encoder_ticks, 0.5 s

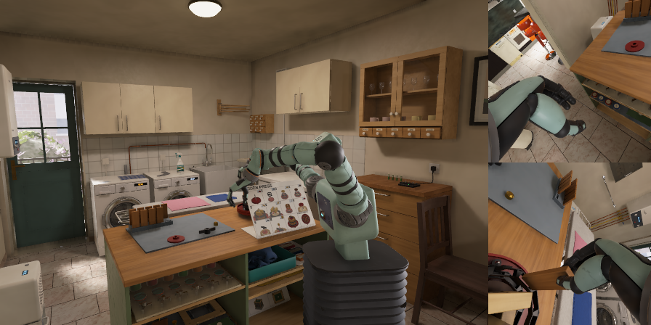R joints 84 108 -77 57 136 -72 -21, 446 -713 1107, 0 -25 -97, 100 7 -2, 7, tips 13 29 104, 18 49 105, 3 49 105. L joints 150 67 -120 109 126 -64 95, 497 122 1169, -7 -27 -96, -98 -15 12, 30, tips 12 -18 104, 18 -60 105, 3 -61 105. Torso joints 222. Base. Camera 522 1265 1474, -4 -99 -12, -100 4 -1
3008,3273,1173,2695,3598,1230,1807,7,13,29,104,18,49,105,3,49,105,3759,2814,687,3286,3482,1317,3123,30,12,-18,104,18,-60,105,3,-61,105,222,0,0,2048

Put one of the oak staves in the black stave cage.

2989,3272,1164,2700,3615,1255,1780,0,13,40,100,17,41,102,3,45,104,3759,2814,687,3286,3482,1317,3123,30,12,-19,104,18,-60,105,3,-61,105,222,0,0,2048
